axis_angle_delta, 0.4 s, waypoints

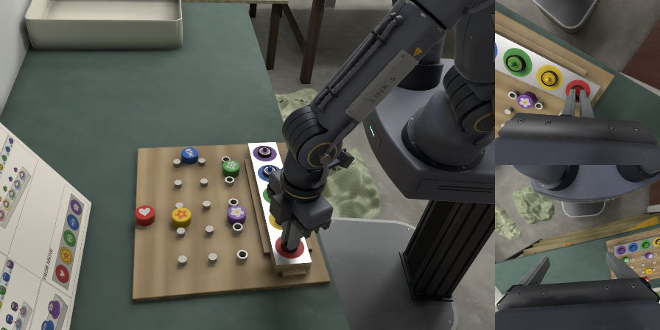R 312 -84 306, 0 0 -100, 0 100 0, 110. L 380 382 54, 0 0 -100, -53 85 0, 8. Base. Camera 491 890 679, -4 -74 -67, -100 -2 7

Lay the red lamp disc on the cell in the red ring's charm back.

left position: 0.0 0.0 0.0; gripper: 1.7
base: 0.0 0.0 0.0
